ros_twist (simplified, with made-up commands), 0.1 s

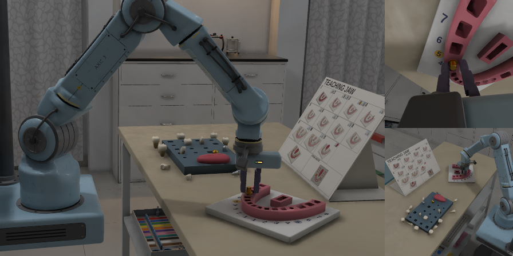R 509 -198 61, 0 0 -100, 96 -27 0, 20. Base. Camera 41 -1372 494, 26 94 -23, 96 -26 3

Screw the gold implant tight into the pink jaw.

twist: {linear: {x: -0.002, y: -0.015, z: 0.000}, angular: {x: 0.03, y: 0.03, z: 2.11}}
gripper: {position: 0.020}
cmd_vel: {linear: {x: 0.000, y: 0.000}, angular: {z: 0.00}}
